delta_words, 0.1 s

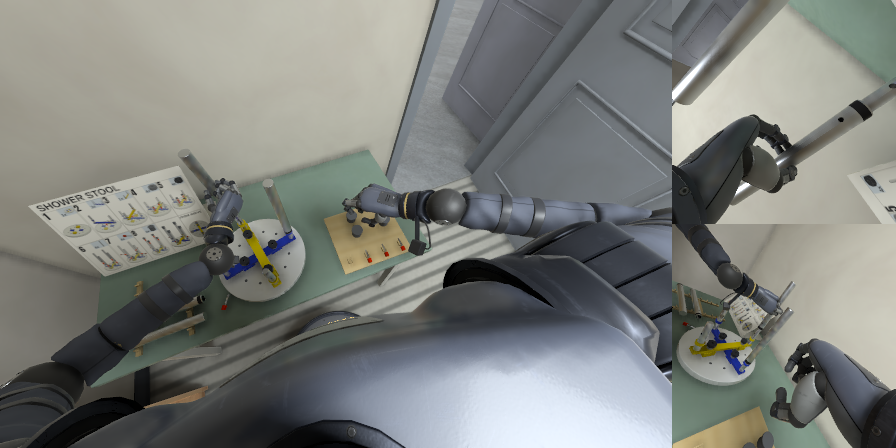R 54 517 296, -37 91 16, -84 -41 36, 14, tips 17 26 106, 17 67 107, 6 44 74, -10 40 66, -22 39 59. L -342 512 382, -71 -1 70, -70 -1 -71, 22, tips 16 -28 124, 23 -65 125, 6 -64 125, -10 -43 56, -22 -42 51. Base. Head -20 62. Camera 820, 0 88 47, 100 0 0

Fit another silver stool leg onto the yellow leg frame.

R right 0 open 1t500500500i499500501m500500500r500500500l500500499 L right 1 down 23 tipleft 1 close 15t501473490i499515495m499512495r500501500l500500500 B500500500 E501500
